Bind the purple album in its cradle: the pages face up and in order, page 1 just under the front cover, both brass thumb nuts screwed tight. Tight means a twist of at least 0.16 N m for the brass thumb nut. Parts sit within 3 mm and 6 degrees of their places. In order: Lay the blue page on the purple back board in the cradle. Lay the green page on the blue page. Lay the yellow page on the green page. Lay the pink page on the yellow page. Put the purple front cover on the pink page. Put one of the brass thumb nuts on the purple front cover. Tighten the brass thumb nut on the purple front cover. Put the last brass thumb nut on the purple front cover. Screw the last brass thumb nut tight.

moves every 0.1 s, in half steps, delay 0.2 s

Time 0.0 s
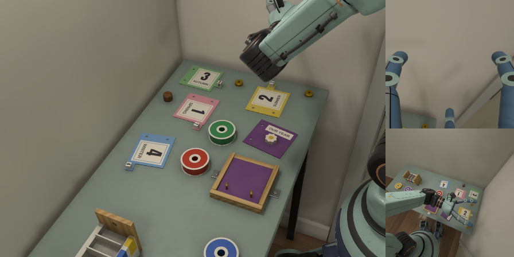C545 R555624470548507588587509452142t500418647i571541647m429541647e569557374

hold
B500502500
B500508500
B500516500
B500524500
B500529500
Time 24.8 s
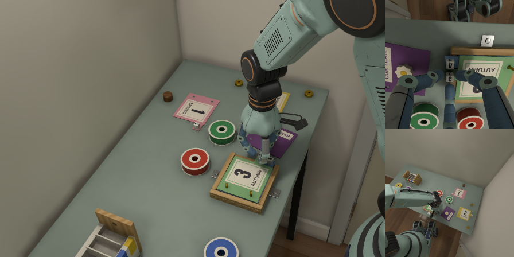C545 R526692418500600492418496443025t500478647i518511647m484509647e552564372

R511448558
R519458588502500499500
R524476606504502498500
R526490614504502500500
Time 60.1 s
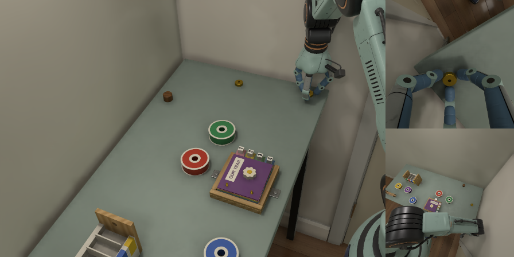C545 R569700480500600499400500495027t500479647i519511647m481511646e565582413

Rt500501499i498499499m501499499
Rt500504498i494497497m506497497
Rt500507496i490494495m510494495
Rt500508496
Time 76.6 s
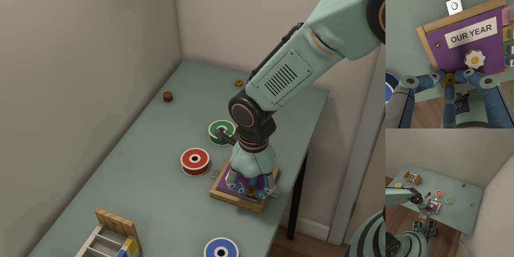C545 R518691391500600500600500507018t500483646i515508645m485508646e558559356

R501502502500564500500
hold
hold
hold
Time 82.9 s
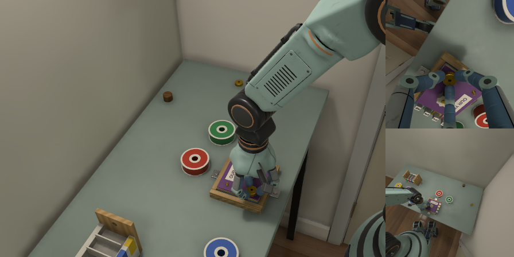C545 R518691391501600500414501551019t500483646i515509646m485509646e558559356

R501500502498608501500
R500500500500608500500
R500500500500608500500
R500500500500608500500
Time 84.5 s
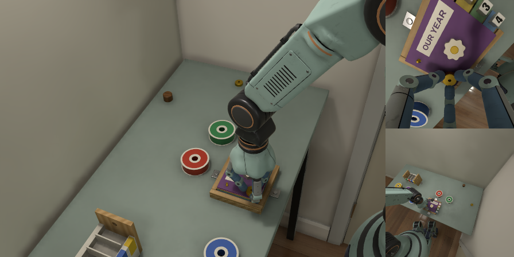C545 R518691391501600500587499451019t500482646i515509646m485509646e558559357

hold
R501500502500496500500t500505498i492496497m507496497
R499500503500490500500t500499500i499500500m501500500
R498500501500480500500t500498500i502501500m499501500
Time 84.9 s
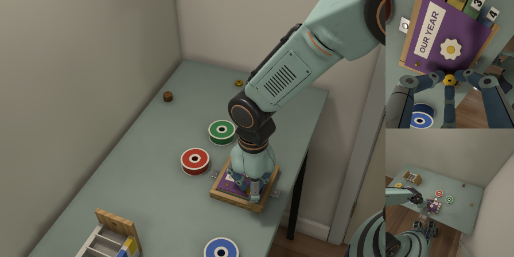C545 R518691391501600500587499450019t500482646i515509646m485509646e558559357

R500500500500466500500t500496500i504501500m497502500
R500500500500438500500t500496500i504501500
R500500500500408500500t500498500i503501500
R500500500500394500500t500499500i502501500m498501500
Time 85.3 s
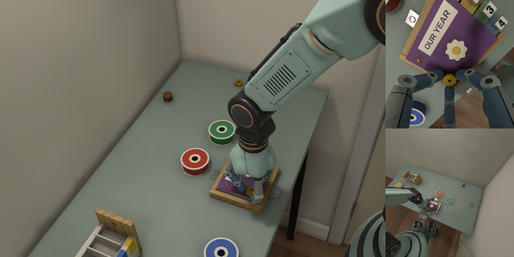C545 R518691392501600500597499478027t500478646i518510647m481510647e558559357

R500500500500394500500t500499500
R500500500500394500500i501501500m499501500
R500500500500392500500
R500500500500392500500
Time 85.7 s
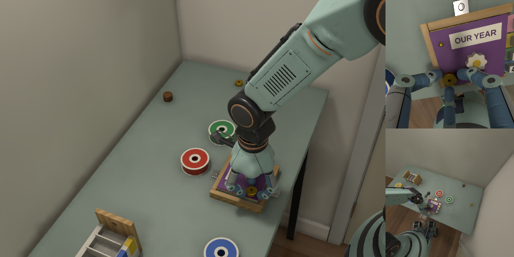C545 R518691392501600500584499554030t500477646i520511647m480511647e558559357

R500500500500394500500
R500500500500392500500
R500500500500392500500
R500500500500392500500
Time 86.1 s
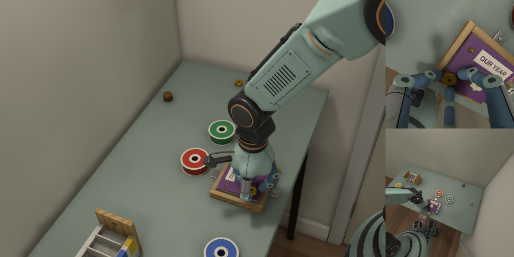C545 R518691391501600500518500598031t500477646i520512647m480512647e558559357

R500500500500392500500
R500500500500392500500
R500500500500392500500
R500500500500394500500
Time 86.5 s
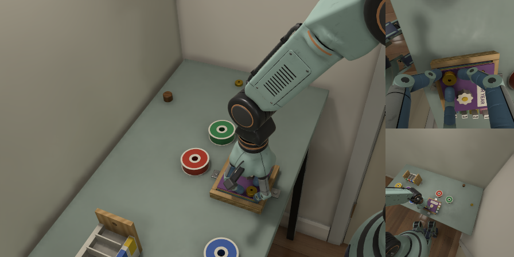C545 R518691391501600500449500586031t500477646i520512647m480512647e558559357

R500500500500392500500
R500500500502392499500
R500500500502392499500
R500500500500392500500
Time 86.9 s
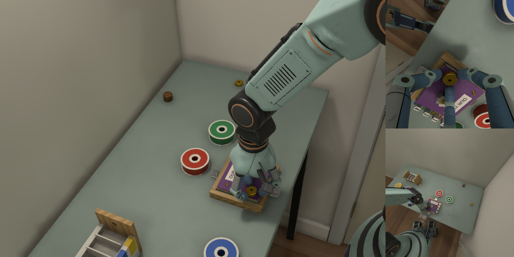C545 R518691392501600500401501513031t500477646i520512647m480512647e558559357

R500500500500392500500
R500500500500392500500
R500500500500392500500
R500500500500392500500
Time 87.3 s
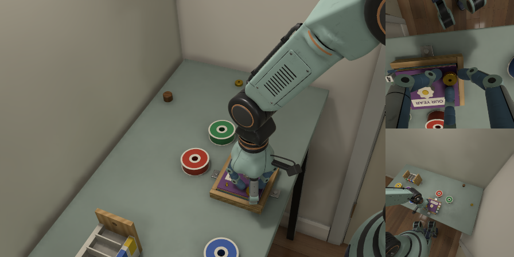C545 R518691391500600500423500437031t500477646i520512647m480512647e558559357

R500500500502392499500
R500500500502392499500
R500500500500392500500
R500500500500392500500
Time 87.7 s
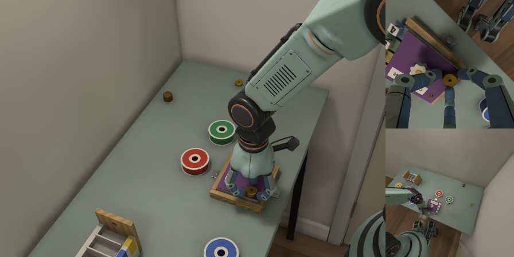C545 R518691391501600500493500400031t500477646i520512647m480512647e558559357

R500500500500400500500
R500500500500438500500
R500500500500478500500
hold
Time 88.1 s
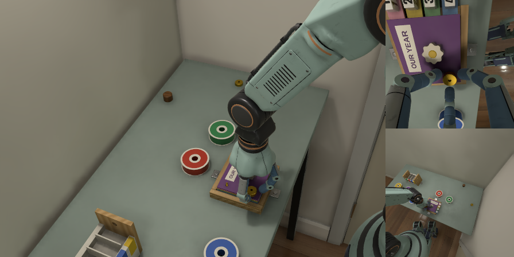C545 R518691391501600500555500416031t500477646i520512647m480512647e558559357

hold
R500500500500506500500t500504501i495497500m505497500
R500500500500510500500
R500500500500518500500t500505500m505497500
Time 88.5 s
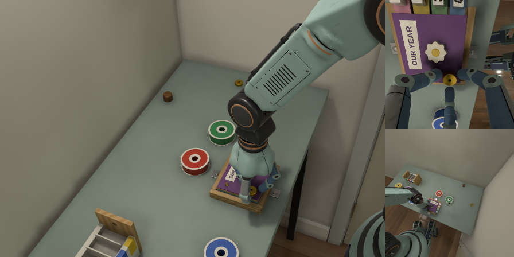C545 R518691391501600500558500418031t500477646i520512647m480512647e558559357

R500500500500534500500t500506500i495497500m506497500
R500500500500564500500t500504499i499500499m501499499
R500500500500592500500t500505498i493497497m507495496
R500500500500604500500t500509495i488493493m513492492
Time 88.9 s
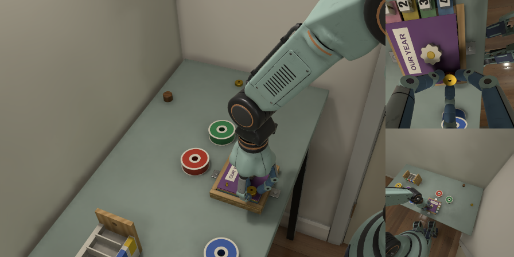C545 R518691391501600500539500408021t500482648i517509648m484510648e558559357

R500500500500606500500t500512494i483491491m517490490
R500500500500608500500i484491491
R500500500500610500500
R500500500500608500500i485492492
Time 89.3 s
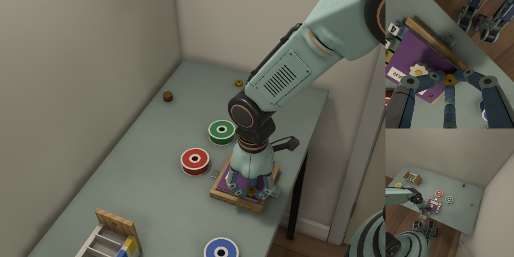C545 R518691391501600500454500411019t500483646i515509646m485509646e558559357

R500500500500606500500
R500500500500608500500
R501500502500608500500
R501500502498608501500
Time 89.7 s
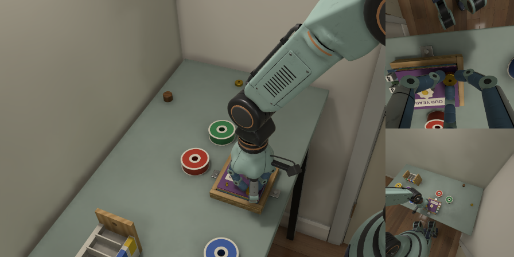C545 R518691391501600500404501472019t500483646i515509646m485509646e558559357

R500500500498606501500
R500500500500608500500
R500500500500608500500
R500500500500608500500
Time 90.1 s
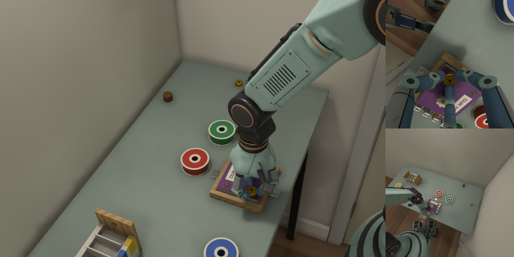C545 R518691391501600500414501551019t500483646i516509646m485509646e558559357

R500500500500608500500
R500500500500606500500
R500500500500606500500
R500500500500608500500
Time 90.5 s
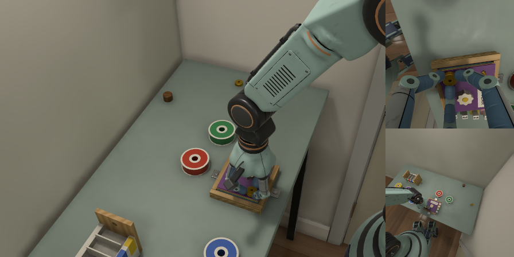C545 R518691391501600500477500597019t500483646i515509646m485509646e558559357

R500500500500610500500
R501500502500608500500
R501500502500608500500i484493492m515491492
R500500500500608500500
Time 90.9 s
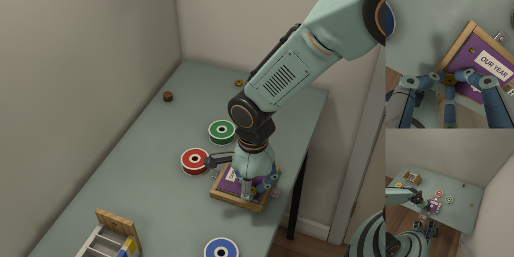C545 R518691391501600500556500583019t500483647i515508646m485509646e558559357

R500500500500606500500
R500500500502606499500
R500500500502608499500
R500500500500608500500
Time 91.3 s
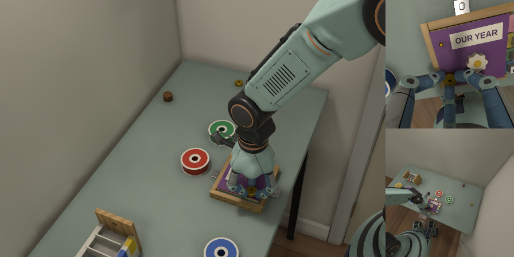C545 R518691391501600500598499517019t500483646i515509646m485509647e558559357

R501500502500600500500
R500500500500564500500
hold
Ri486491492
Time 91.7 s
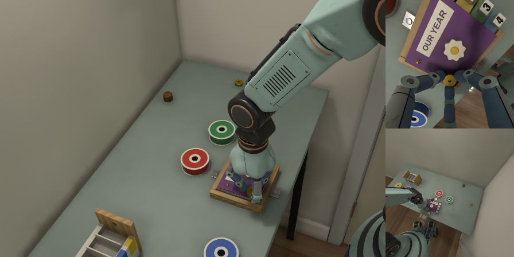C545 R518691391501600500588499452019t500483646i515509646m484509647e558559357

hold
Rt500509496i489493494m512494494
R501498502500496500500t500503498i496498498m504498498
R501496502500490500500t500499500i501501500m499501500
R500496500500480500500t500497500i503502500m498502500
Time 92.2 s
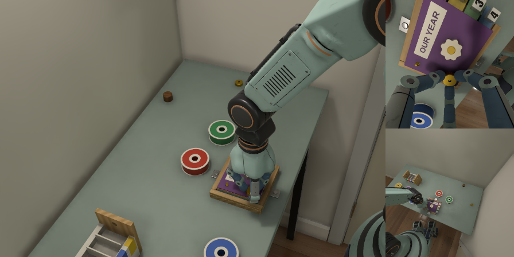C545 R518691391501600500587499451019t500483646i515509646m484509647e558559357

R500498500500468500500t500495500i504502500m496502500
R500498500500438500500t500495500i505502500m496503500
R500500500500408500500i503501500m497502500
R500500500500396500500m499501500
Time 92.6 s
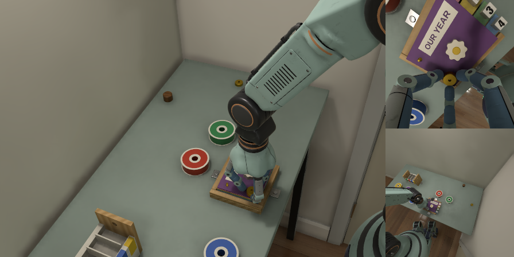C545 R518691392501600500598499478029t500477647i519512646m480511647e558559356

R500500500500392500500
R500500500500392500500
R500500500500392500500
R500500500500392500500
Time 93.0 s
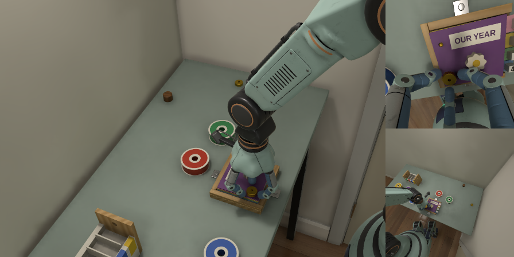C545 R518691392501600500584499555032t500476647i520512646m479512647e558559357

R500500500500392500500
R500500500500392500500
R500500500500394500500
R500500500500394500500
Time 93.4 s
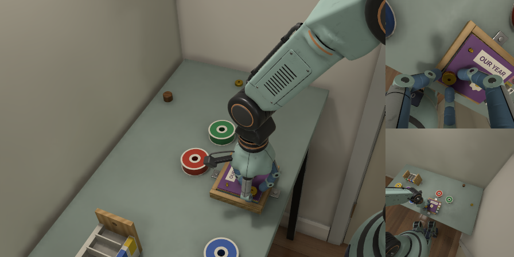C545 R518691391501600500517500599032t500476647i520512646m479512647e558559356

R500500500500392500500
R500500500500392500500
R500500500500394500500
R500500500500392500500
